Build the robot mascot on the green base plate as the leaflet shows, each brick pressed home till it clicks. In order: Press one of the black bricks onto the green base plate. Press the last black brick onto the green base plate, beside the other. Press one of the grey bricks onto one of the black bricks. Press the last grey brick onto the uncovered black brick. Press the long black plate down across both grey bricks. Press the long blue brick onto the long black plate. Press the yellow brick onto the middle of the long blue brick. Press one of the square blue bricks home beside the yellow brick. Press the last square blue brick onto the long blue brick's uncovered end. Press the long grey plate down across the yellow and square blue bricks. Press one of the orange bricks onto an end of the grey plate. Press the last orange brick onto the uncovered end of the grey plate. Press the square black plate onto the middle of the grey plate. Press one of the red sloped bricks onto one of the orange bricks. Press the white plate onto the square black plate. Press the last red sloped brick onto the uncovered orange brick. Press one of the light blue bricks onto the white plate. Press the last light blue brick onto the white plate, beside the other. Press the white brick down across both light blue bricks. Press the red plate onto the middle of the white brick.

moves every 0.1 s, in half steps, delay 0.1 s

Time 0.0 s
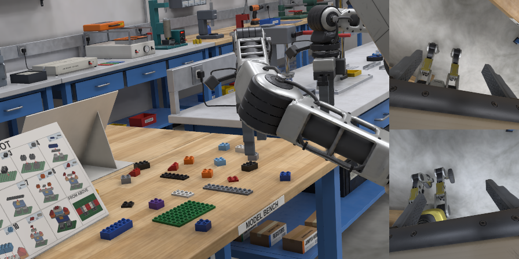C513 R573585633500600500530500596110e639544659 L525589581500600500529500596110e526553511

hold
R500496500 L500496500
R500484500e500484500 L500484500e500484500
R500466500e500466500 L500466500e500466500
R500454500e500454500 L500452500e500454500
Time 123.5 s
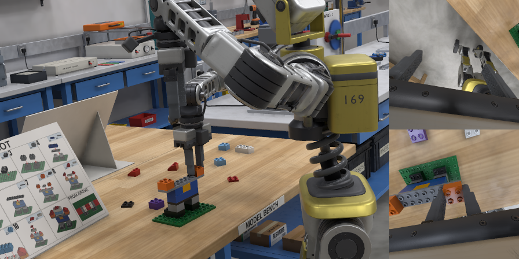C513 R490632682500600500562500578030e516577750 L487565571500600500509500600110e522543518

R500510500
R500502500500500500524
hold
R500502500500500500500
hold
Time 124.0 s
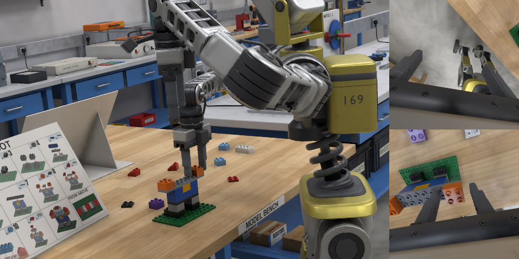C513 R490632682500600500562500578054e516577750 L486565572500600500509500600110e522543518

R500496500
R500484500
R499470501500502500500
R491456505500508500500
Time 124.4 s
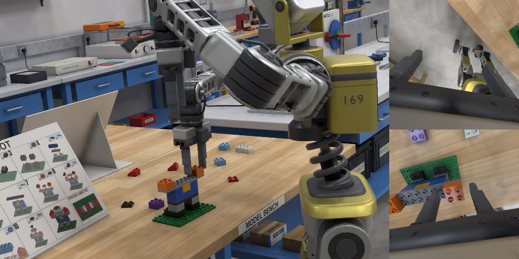C513 R490629682500600500563500578054e515576750 L486565572500600500509500600110e522543518

R480448508500516500500
R467460514500526500500
R458480517500532500500
R454496521500536500500
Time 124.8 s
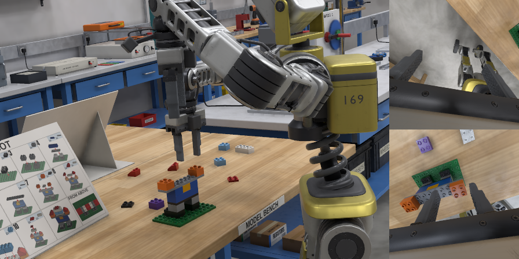C513 R485621685500600500573500568054e515572750 L486565571500600500509500600110e522543518

R451504521500536500500
R450512519500536500500
R447520519500538500500
R441532519500538500500
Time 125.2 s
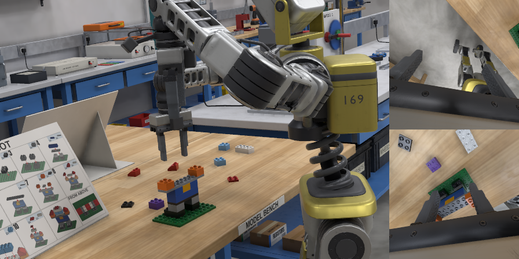C513 R475622689500600500589500546054e514573749 L486565572500600500509500600110e522543518

R434542518500536500500
R427552516501536501500
R424556516501536501500
R423560514500536500500
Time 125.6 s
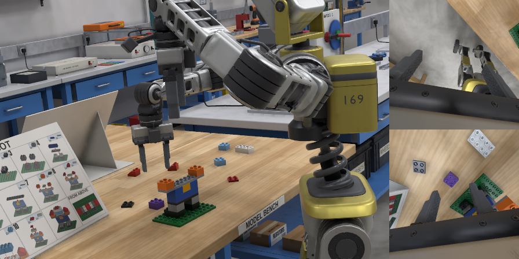C513 R460632693501600500598499520054e511576745 L486565572500600500509500600110e522543518

R423560514499536501500
R427558513500534503500
R434552512501532501500
R452538510501524501500
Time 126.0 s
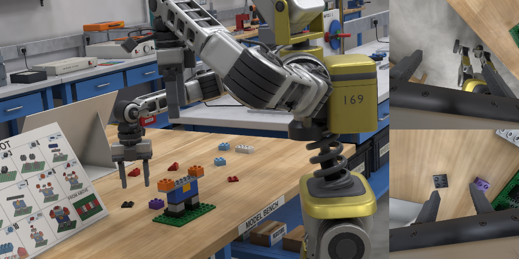C513 R444644696501600500600499494054e505581737 L486565572500600500509500600110e522543518

R467524506500514503500
R483510502500506503500
hold
hold
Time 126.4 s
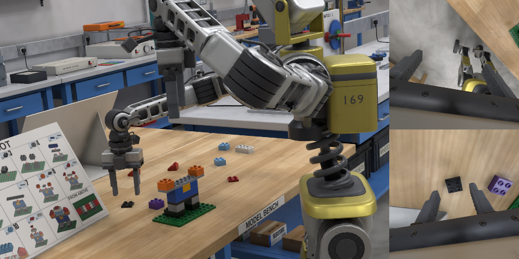C513 R438649697500600500599500485054e501583731 L486565572500600500509500600110e522543518

R500500500500500500500
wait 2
R500508500500500500494
R501518501500502500492
R501528501
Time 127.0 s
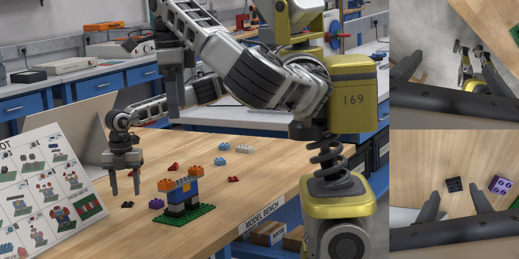C513 R438650697500600500599500484046e501584730 L486565572500600500509500600110e522543518

R500534500
R500530500
R500522500
hold
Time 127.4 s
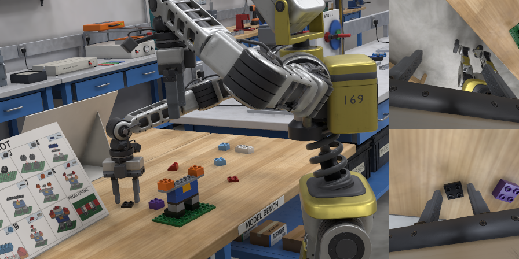C513 R439656697500600500599500484046e501587729 L486565572500600500509500600110e522543518

hold
R500500500
R500500500500500500460
R500500500500500500460
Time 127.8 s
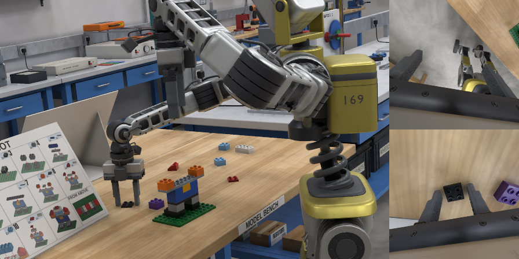C513 R439657697500600500599500484046e501587729 L486565572500600500509500600110e522543518

R500500500500500500460
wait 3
R500492500
R500480500
R503462497
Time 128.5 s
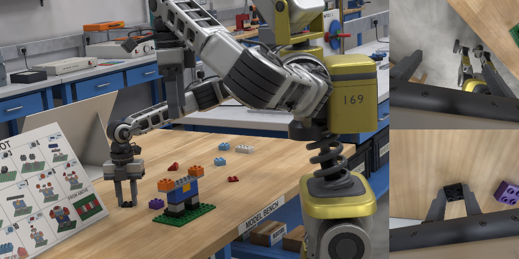C513 R439656697500600500599500484030e501586729 L486565572500600500509500600110e522543518

R510442493500504500500
R529430484500512500500
R551432469500520500500
R566438460499526499500
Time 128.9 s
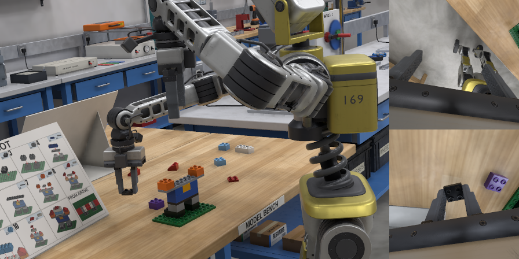C513 R441645695500600500598500480030e502582733 L486565572500600500509500600110e522543518

R575444455500528497500
R578450452500528497500
R578452452500526497500e505480514
R580456450499524499500e503484509
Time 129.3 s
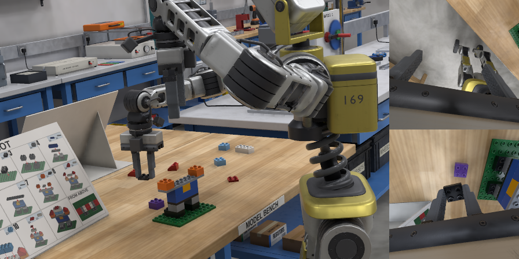C513 R456633686500600500592500461030e506579739 L486565572500600500509500600110e522543518

R582464448500524500500
R581484446501526499500
R574506447500526497500
R554522461499520499500
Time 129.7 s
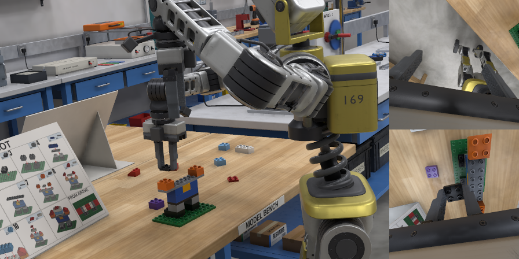C513 R473626675499600500584501445030e506577739 L486565572500600500509500600110e522543518

R526526481499510499500
R507522493
R499514499
hold
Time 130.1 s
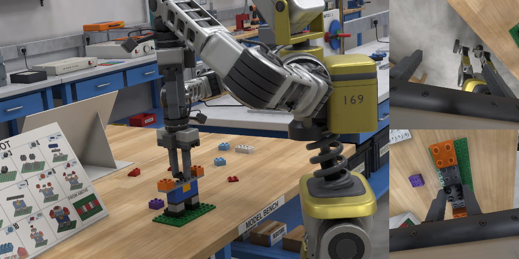C513 R481631670500600500578500438030e505581737 L486565572500600500509500600110e522543518

hold
hold
R500504500
R500506500
R500508500
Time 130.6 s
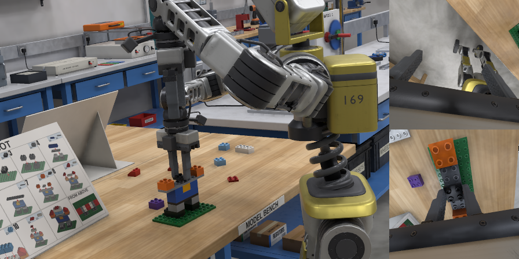C513 R480632670500600500578500438030e505582737 L486565572500600500509500600110e522543518

R500508500
R500514500
R500520500
R500520500500500500500
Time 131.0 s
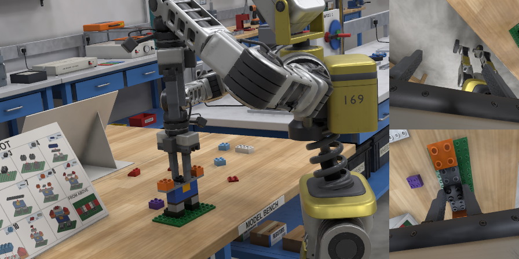C513 R480633670500600500578500438030e505582737 L486565572500600500509500600110e522543518

hold
hold
R500508500
R500502500500500500523
hold
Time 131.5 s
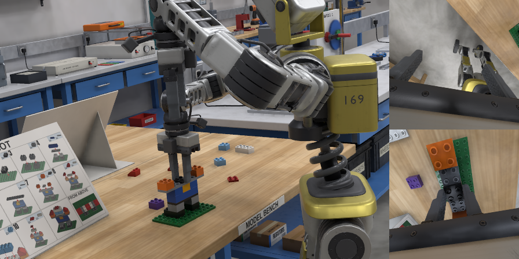C513 R480633670500600500578500438030e506582737 L486565572500600500509500600110e522543518

hold
hold
R500496500
R500484500
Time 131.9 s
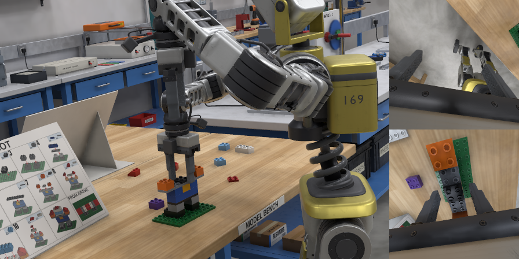C513 R480633670500600500578500438053e506582737 L486565572500600500509500600110e522543518

R498470504500502500500
R489456521500508500500
R477452543499516501500
R465470568497526503500
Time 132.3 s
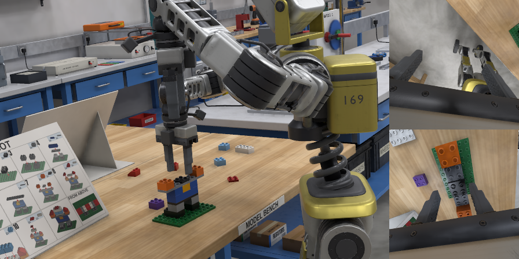C513 R478625674499600499574500433053e507578741 L486565571500600500509500600110e522543518

R456494588497534503500
R453508596497538503500
R453514599497538503500
R454518600500538503500
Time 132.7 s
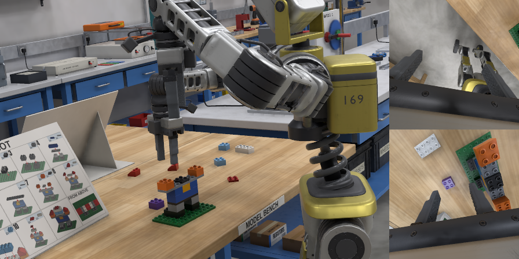C513 R470625691497600498557499418053e514577748 L486565572500600500509500600110e522543518

R457520600500538503500
R458520599500536503500
R460520600500536503500
R460522600500538503500
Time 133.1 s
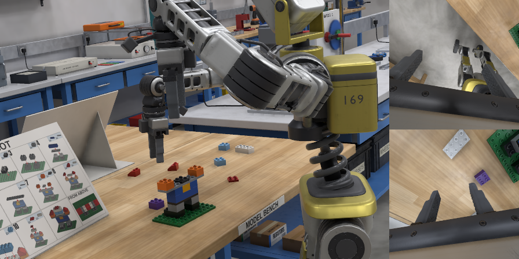C513 R459629715495600498529500404053e523576755 L486565572500600500509500600110e522543518

R460524600501538504500
R460526600500538506500
R461528599500538506500
R461530599501538507500
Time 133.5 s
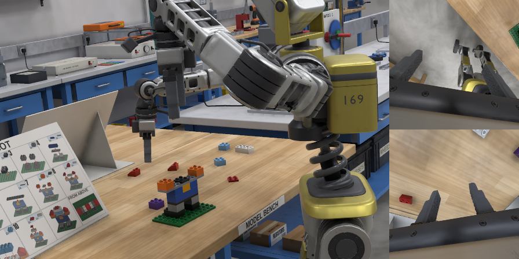C513 R452634734492600499505500400053e525577756 L486565572500600500509500600110e522543518

R460532598501536507500
R457534598503536509500
R458534596504536510500
R460536592504534510500
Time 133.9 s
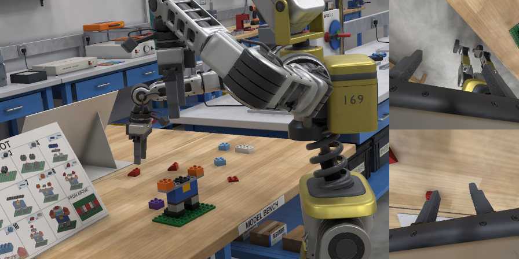C513 R443642758487599503474500403053e521580753 L486565572500600500509500600110e522543518

R463536584504532510500
R470528561504524510500
R477516537504514507500
R488506517
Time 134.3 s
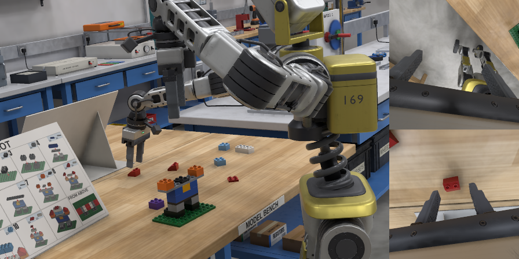C513 R437648772482598508457500410053e515582747 L486565572500600500509500600110e522543518

R496502504501502501500
hold
hold
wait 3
R499500499
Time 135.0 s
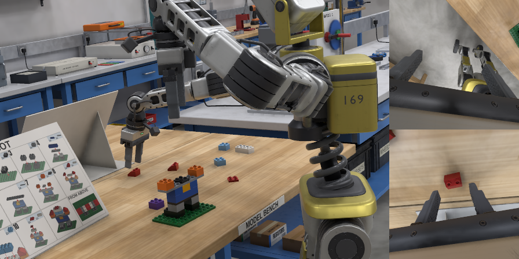C513 R436648773481598509457500410053e514582747 L486565572500600500509500600110e522543518

hold
hold
hold
R499514499500500500493
R499528499500500500492
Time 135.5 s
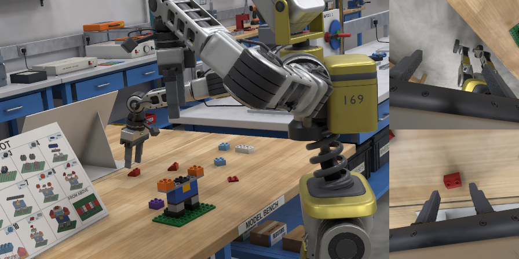C513 R436648773481598509457500410053e514582747 L486565572500600500509500600110e522543518

R500534500
R500528500
R500518500
hold
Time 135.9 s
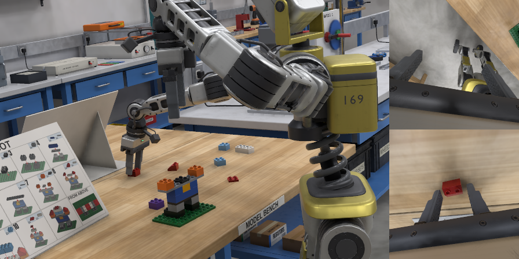C513 R436655772482598509457500410045e512584744 L486565572500600500509500600110e522543518

hold
R500500500501500501460
R500500500500500500460
R500500500500500500463
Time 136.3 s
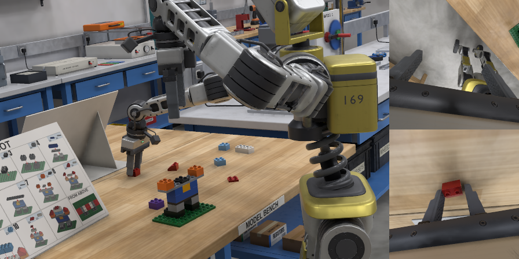C513 R436655772481598509457500410031e512585744 L486565572500600500509500600110e522543518

hold
hold
hold
R500498500
R500484500
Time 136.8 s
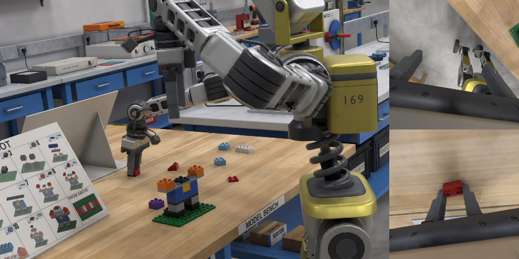C513 R436655772481598509457500410030e512585744 L486565572500600500509500600110e522543518

R501468499
R503448486500494500500
R508436465500486500500
R516440435499478499500
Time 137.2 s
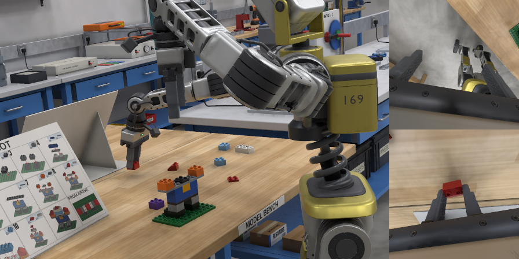C513 R436647770481598509459500409030e515582747 L486565572500600500509500600110e522543518

R524450412499470499500
R526460399499466499500
R528466395499464499500
R526470393499464499500e518486513
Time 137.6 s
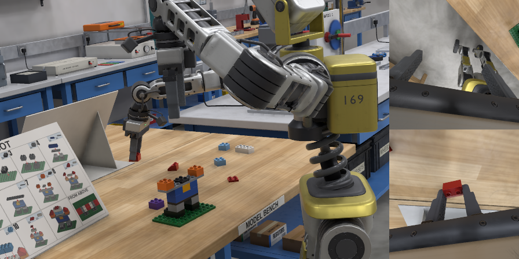C513 R441637752479598505480500402030e523578755 L486565572500600500509500600110e522543518

R528470395499464499500
R529470393499464499500
R528472392499464499500
R528472392500464500500
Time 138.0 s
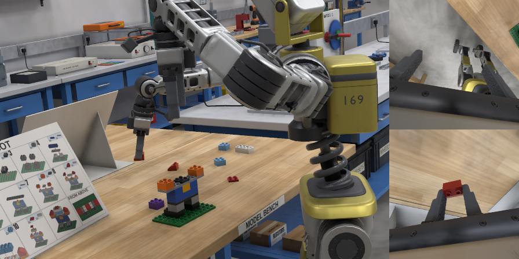C513 R447630729479598499507500400030e525576757 L486565572500600500509500600110e521543518

R529472393500464500500
R531474395499464499500
R529476393499464499500
R532478394499466499500
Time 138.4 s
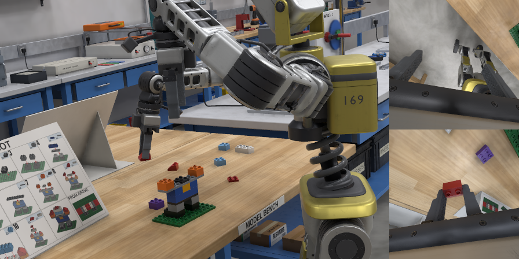C513 R454624704480598493536500407030e520576753 L486565572500600500509500600110e521543518

R535482394499466499500
R535484394500466500500
R535486394500464500500e456496462
R536490395500464500500
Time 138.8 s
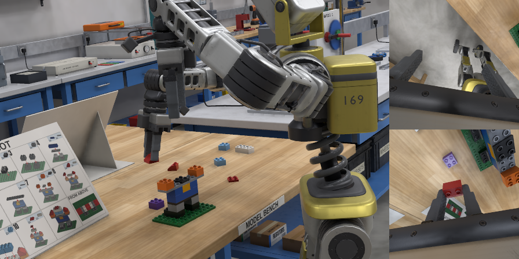C513 R461620681483598488558501419030e511576746 L486565572500600500509500600110e521543518

R538496397499466499500
R536504401499468499500
R533512409499470501500
R522520441499480501500
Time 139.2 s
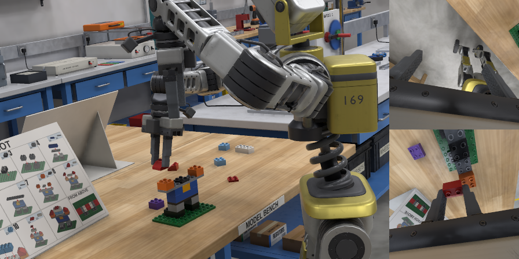C513 R468620662486598485574500433030e504577738 L486565572500600500509500600110e522543518

R509524475
R502518496
R500510500
hold
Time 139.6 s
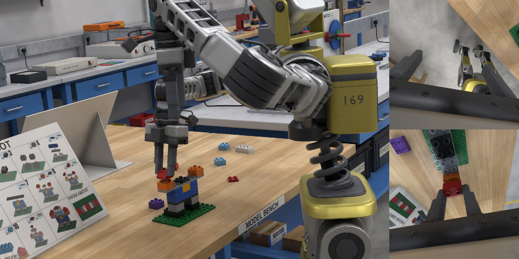C513 R470624657487598484578500438030e502580733 L486565572500600500509500600110e521543518

hold
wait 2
R500504500
R500508500
R499508501
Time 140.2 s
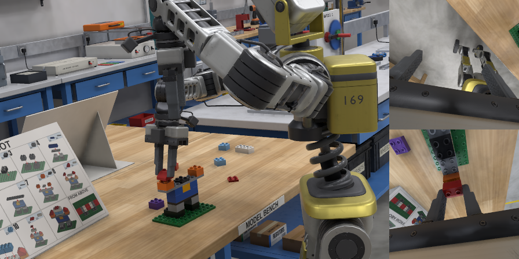C513 R470625657487598484578500438030e502580733 L486565572500600500509500600110e522543518

R499508501
R500514500
R500522500
R500524500
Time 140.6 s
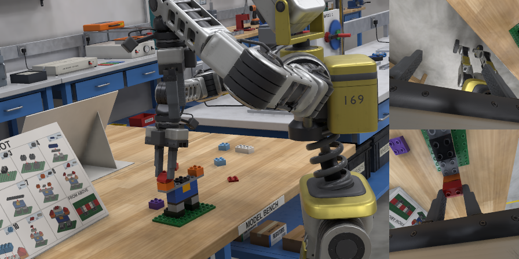C513 R470626657486598483578500437030e502581733 L486565572500600500509500600110e522543518

hold
hold
R500510500
R500504500501500499524
R500502500
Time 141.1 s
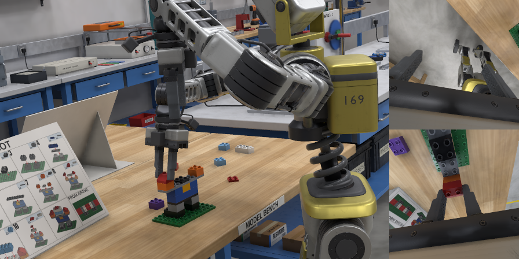C513 R470627657487598484578500438042e502581733 L486565571500600500509500600110e522543518

hold
hold
R500496500
R500484500
R500468500
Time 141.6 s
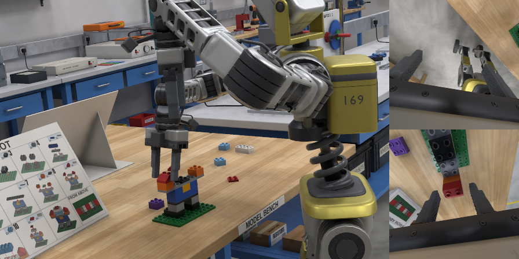C513 R470627657487598484578500437054e502581733 L486565572500600500509500600110e522543518

R500454508501510499500
R501450518503520497500
R499462528503530497500
R499480534503536497500
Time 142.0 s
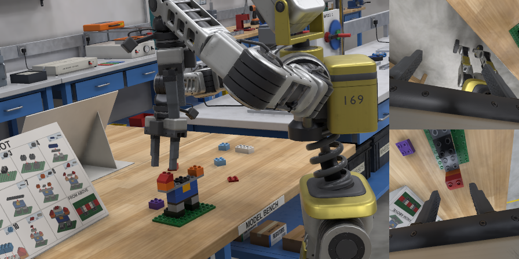C513 R470618659487598486574500432054e501577733 L486565572500600500509500600110e522543518

R500492538503538497500
R502496537503538494500
R501502540503538494500
R501506540502538496500
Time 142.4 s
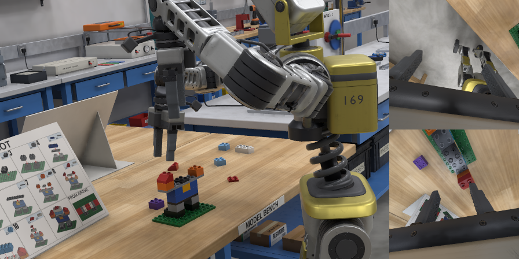C513 R470615667486599492549500413054e504575738 L486565572500600500509500600110e522543518

R503510544502538496500
R504514545502538496500
R507520548503538494500
R508528553503538494500
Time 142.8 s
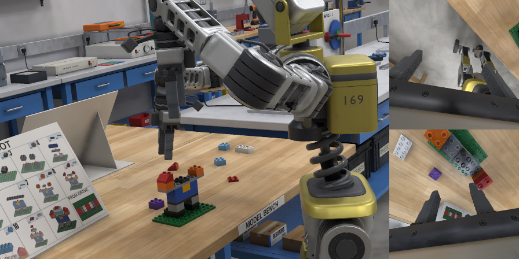C513 R471617675487599496526500404054e507576742 L486565572500600500509500600110e522543518

R509538557502540496500
R511546561499540496500
R513552564499538496500
R515556563500538494500
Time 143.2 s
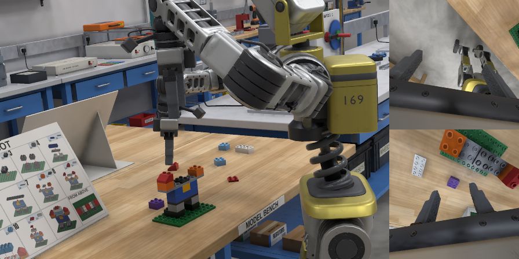C513 R473625687491600500497500400054e515578749 L486565572500600500509500600110e522543518

R515558557500538494500
R512556554499538496500
R511552550499538496500
R511550544497538494500
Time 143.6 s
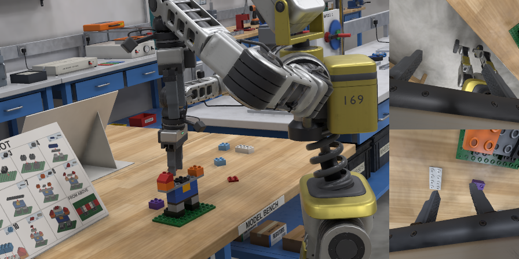C513 R476637700495600502469500405054e524581755 L486565571500600500509500600110e522543518

R510546540497536494500e525504512
R509538536499534496500e521500511
R506528524499526496500
R504518516499516499500
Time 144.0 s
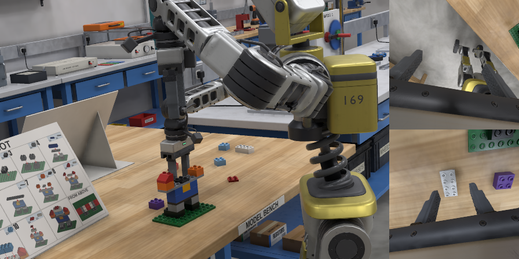C513 R478646709499600501445500416054e530583758 L486565572500600500509500600110e522543518

R501508507
R500502503500502500500
hold
hold
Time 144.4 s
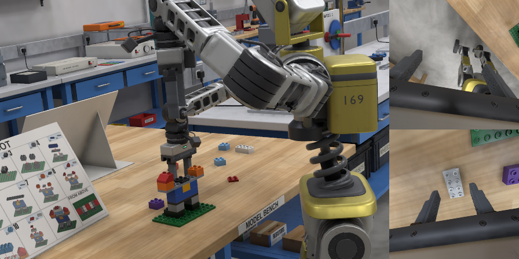C513 R478649711500600500439500421054e532583758 L486565572500600500509500600110e522543518

R500506500500500500493
R500516500500500500492
R501528499
R501534499
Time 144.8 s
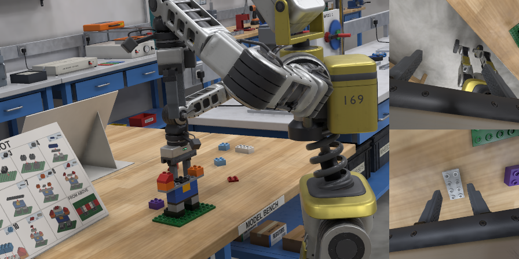C513 R478652711500600500439500421046e531584758 L486565572500600500509500600110e522543518

R500530500
R500520500
R500510500
hold
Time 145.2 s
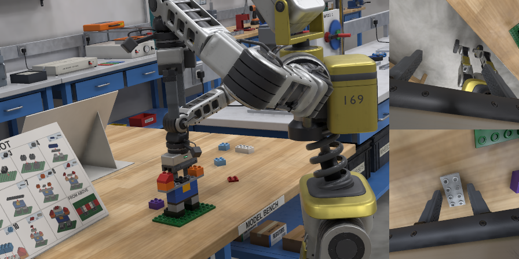C513 R478657711500600500439500421046e531586757 L486565572500600500509500600110e522543518

hold
R500500500500500500460
R500500500500500500460
R500500500500500500469
